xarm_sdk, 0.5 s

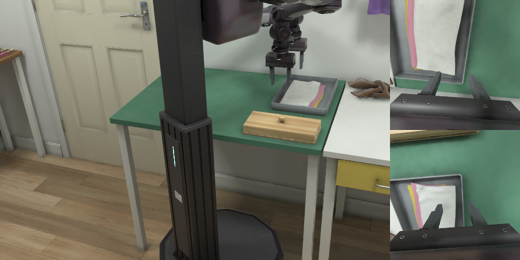R 407 84 99, 2 -2 -100, -54 84 -3, 54. L 572 179 99, 1 -2 -100, -54 84 -3, 61. Base. Camera -806 -1171 862, 46 74 -49, 82 -56 -7
right.set_servo_cartesian([407.1, 83.9, 99.1, -178.3, 0.0, -147.4])
right.set_gripper_position(418)
left.set_servo_cartesian([571.6, 179.4, 99.5, -178.6, -0.1, -147.5])
left.set_gripper_position(468)
base.move(0.0, 0.0, 0.0)

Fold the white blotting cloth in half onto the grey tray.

right.set_servo_cartesian([406.7, 84.6, 101.8, -179.9, -0.2, -147.4])
right.set_gripper_position(466)
left.set_servo_cartesian([571.2, 179.5, 101.9, -179.6, 0.0, -147.5])
left.set_gripper_position(467)
